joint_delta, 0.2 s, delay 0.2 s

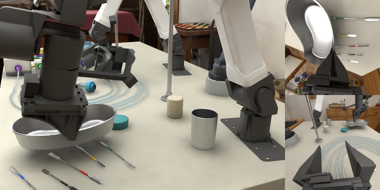R joints 6 26 126 51 10 56, 297 -100 101, -17 97 -16, 96 20 18, 75. L joints -12 23 94 52 75 4, 438 330 53, 25 -21 -94, -20 94 -27, 2. Camera 401 846 303, -17 -93 -33, -98 18 0

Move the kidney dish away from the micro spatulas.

L595641283596475376498
